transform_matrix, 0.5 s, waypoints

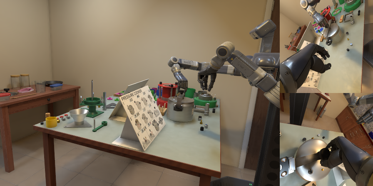R 532 13 218, 0 0 -100, -76 65 0, 29, tips 15 16 125, 15 76 126, 6 43 74, -10 40 66, -22 39 59. L 359 352 312, 0 0 -100, -62 79 0, 21, tips 15 -29 124, 24 -65 125, 6 -65 126, -10 -40 66, -22 -39 60. Base. Camera 369 1457 493, 32 -92 -21, -94 -33 4
right matrix: -0.653 -0.758 0.002 0.532 -0.758 0.653 0.002 0.013 -0.003 0.000 -1.000 0.218; gripper: 0.029; thumb: 0.015 0.016 0.125; index: 0.015 0.076 0.126; middle: 0.006 0.043 0.074; ring: -0.010 0.040 0.066; little: -0.022 0.039 0.059
left matrix: -0.787 -0.617 0.004 0.359 -0.617 0.787 0.005 0.352 -0.006 0.001 -1.000 0.312; gripper: 0.021; thumb: 0.015 -0.029 0.124; index: 0.024 -0.065 0.125; middle: 0.006 -0.065 0.126; ring: -0.010 -0.040 0.066; little: -0.022 -0.039 0.060
base: 0.000 0.000 0.000

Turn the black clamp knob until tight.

right matrix: -0.851 -0.525 -0.001 0.532 -0.525 0.851 -0.001 0.014 0.002 -0.001 -1.000 0.217; gripper: 0.011; thumb: 0.017 0.038 0.120; index: 0.018 0.053 0.120; middle: 0.006 0.043 0.071; ring: -0.010 0.040 0.063; little: -0.021 0.039 0.056
left ring: -0.010 -0.040 0.065; little: -0.021 -0.039 0.059
